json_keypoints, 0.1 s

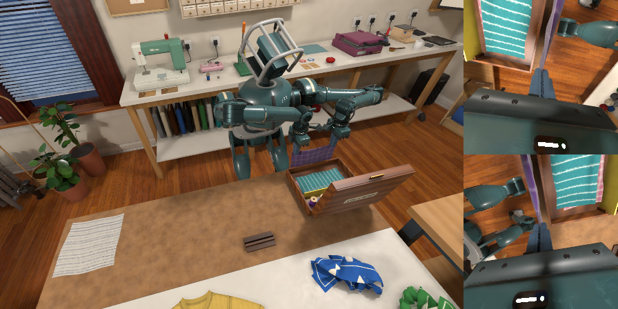R 307 60 139, 1 0 -100, 100 1 1, 2. L 309 252 139, 0 1 -100, -100 -1 0, 2. Base. Camera 979 -374 864, -71 13 -69, 24 97 -6
{"right": {"points": [305.9, 59.6, 259.1, 295.5, 59.5, 139.1, 317.5, 59.7, 139.2]}, "left": {"points": [309.0, 250.2, 259.0, 297.7, 251.5, 139.1, 319.8, 251.6, 139.0]}, "base": [0.0, 0.0, 0.000]}

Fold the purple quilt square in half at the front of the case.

{"right": {"points": [323.0, 58.4, 252.1, 311.3, 58.3, 132.0, 335.9, 58.5, 132.2]}, "left": {"points": [325.9, 249.0, 252.0, 313.1, 250.3, 132.1, 338.5, 250.5, 132.0]}, "base": [0.0, -0.2, 0.000]}
